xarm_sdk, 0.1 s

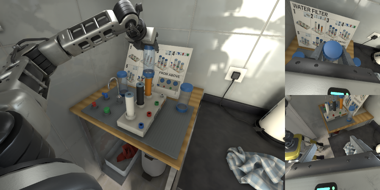R 387 -192 1177, 5 80 -59, 100 0 7, 110. L 560 402 1167, 79 18 -59, 22 -98 0, 56. Base. Head 41 35. Camera 107 57 1308, 62 53 -58, 65 -76 0
right.set_servo_cartesian([386.9, -191.8, 1177.2, 172.9, -53.2, 95.6])
right.set_gripper_position(850)
left.set_servo_cartesian([559.6, 401.6, 1167.2, 179.9, -54.1, 12.6])
left.set_gripper_position(431)
base.move(0.0, 0.0, 0.0)
head.move(40.5, 35.3)

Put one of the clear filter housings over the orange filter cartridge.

right.set_servo_cartesian([386.8, -191.8, 1177.2, 172.9, -53.2, 95.6])
left.set_servo_cartesian([559.2, 401.1, 1162.5, 180.0, -54.1, 12.5])
left.set_gripper_position(354)
